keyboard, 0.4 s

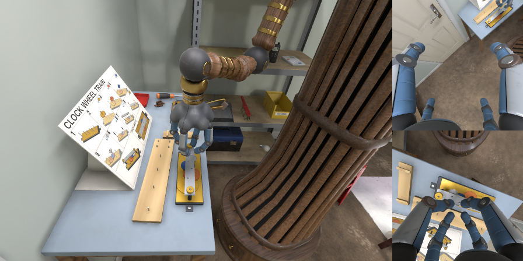R 8 459 497, 0 100 -1, -38 -1 -93, 29, tips 0 -25 179, 24 -1 179, 0 24 179, -25 0 179. L 317 -7 -10, -51 86 -2, -8 -2 100, 195, tips 0 110 179, 110 0 179, 0 -110 179, -110 0 179. Camera 575, 4 61 79, 100 -6 0

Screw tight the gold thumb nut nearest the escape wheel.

R> a2 f7 w50 e5
